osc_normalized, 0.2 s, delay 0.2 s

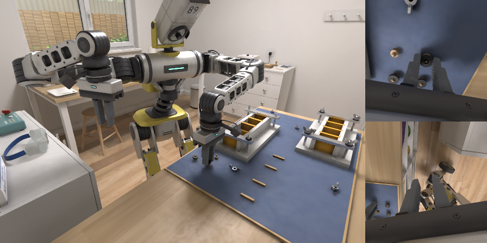R 330 -350 201, 0 0 -100, -78 -62 0, 22. L 447 -61 35, 0 0 -100, 28 -96 0, 21. Base. Camera 904 -432 452, -78 46 -42, 50 86 1

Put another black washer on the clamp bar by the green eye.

[0.000, 0.000, 0.000, 0.000, 0.000, 0.000, 0.61, -0.128, 0.163, 0.174, 0.000, 0.000, 0.000, 1.00, 0.000, 0.000, 0.000]
